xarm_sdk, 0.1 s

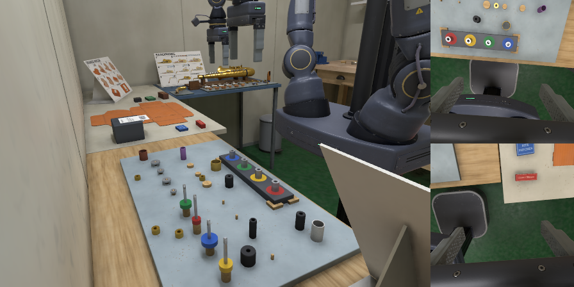R 275 -419 1085, 0 0 -100, 0 -100 0, 110. L 374 -56 1127, 0 0 -100, 0 -100 0, 110. Base. Camera 755 577 1174, -39 -85 -37, -90 43 -3
right.set_servo_cartesian([275.3, -418.8, 1085.5, -179.9, 0.1, 0.0])
right.set_gripper_position(850)
left.set_servo_cartesian([373.7, -55.6, 1126.6, -179.9, 0.1, 0.0])
left.set_gripper_position(850)
base.move(0.0, 0.0, 0.0)

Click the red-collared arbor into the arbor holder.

right.set_servo_cartesian([275.5, -418.3, 1085.5, -179.9, 0.1, 0.0])
left.set_servo_cartesian([387.1, -42.8, 1129.0, -179.8, 0.2, 0.0])
left.set_gripper_position(541)
base.move(0.0, -0.1, 0.0)
